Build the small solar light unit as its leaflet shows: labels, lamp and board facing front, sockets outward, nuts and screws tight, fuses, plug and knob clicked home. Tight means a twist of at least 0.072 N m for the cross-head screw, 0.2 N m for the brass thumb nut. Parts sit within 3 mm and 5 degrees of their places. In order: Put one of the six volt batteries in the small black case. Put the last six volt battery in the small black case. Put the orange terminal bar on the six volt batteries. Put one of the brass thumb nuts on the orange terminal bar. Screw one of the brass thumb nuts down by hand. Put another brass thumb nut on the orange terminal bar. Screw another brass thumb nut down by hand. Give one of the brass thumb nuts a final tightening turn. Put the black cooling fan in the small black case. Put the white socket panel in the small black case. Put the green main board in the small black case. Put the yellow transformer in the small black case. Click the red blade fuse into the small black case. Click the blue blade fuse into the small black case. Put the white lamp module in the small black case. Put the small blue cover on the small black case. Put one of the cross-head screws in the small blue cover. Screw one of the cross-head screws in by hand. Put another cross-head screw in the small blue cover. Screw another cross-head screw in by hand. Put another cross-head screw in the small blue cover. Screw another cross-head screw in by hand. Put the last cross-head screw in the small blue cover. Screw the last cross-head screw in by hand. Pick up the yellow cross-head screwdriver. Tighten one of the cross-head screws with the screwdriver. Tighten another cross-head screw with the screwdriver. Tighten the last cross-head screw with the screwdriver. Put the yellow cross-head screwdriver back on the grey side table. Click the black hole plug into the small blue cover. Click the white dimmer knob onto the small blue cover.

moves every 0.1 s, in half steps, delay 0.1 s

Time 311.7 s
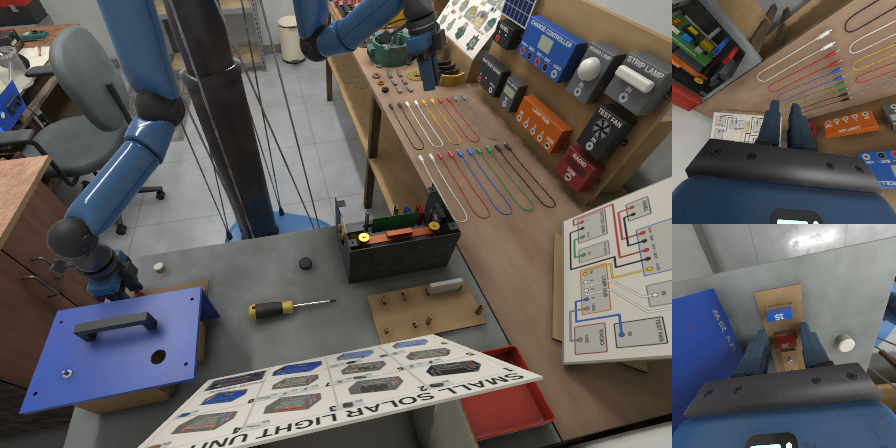C550 R378675344500600500479500598044e402594417 L559603454532593480553500585016e484594501

R500500500500500500466
hold
hold
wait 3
R500484500
R500466500
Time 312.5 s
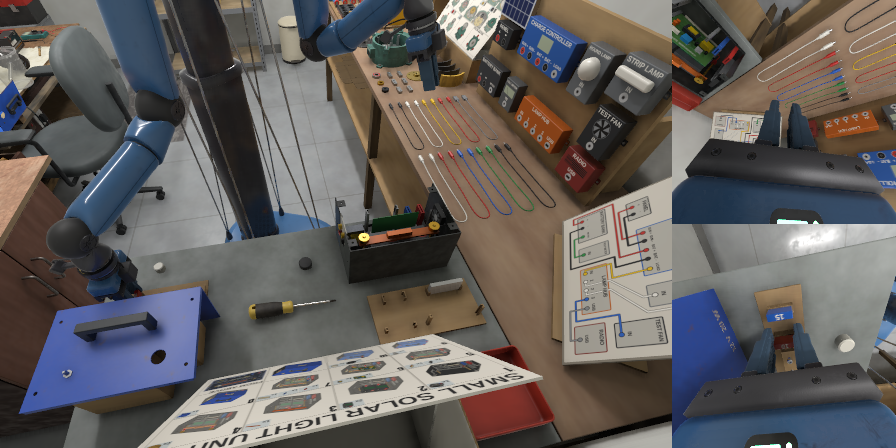C550 R378675344500600500479500598028e402594417 L559603454532593480553500585016e484594501

R500446500
R498428499
R498410496499500502500
R498396493496500502500
R496390489493500502500
